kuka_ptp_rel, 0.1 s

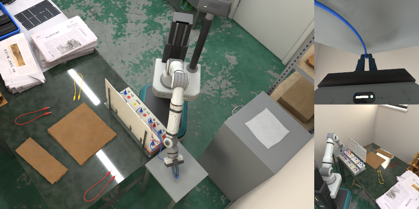R joints -1 42 101 125 20 39, 768 78 44, 71 29 -64, -38 92 -1, 11. Torso joints 369. Base. Camera 1343 -179 1888, -50 4 -87, -9 99 10

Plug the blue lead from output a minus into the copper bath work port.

PTP_REL {A1 0.00, A2 -0.07, A3 0.08, A4 0.00, A5 0.00, A6 0.00}
GRIP(0.0)
